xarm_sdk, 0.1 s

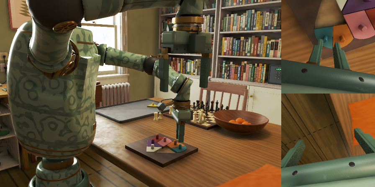R 444 -367 328, 0 -1 -100, 87 50 -1, 110. L 497 -29 62, 0 0 -100, -8 100 0, 24. Base. Camera 337 -933 420, 0 98 -20, 100 0 1
right.set_servo_cartesian([443.7, -367.2, 328.3, -179.7, 0.2, 120.1])
right.set_gripper_position(850)
left.set_servo_cartesian([496.6, -29.1, 61.7, 179.9, 0.2, -175.2])
left.set_gripper_position(188)
base.move(0.0, 0.0, 0.0)

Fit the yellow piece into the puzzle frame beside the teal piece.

right.set_servo_cartesian([443.7, -366.8, 328.5, -179.7, 0.2, 120.1])
left.set_servo_cartesian([491.6, 9.2, 85.8, 179.8, -0.1, -175.2])
base.move(-0.1, 0.0, 0.0)
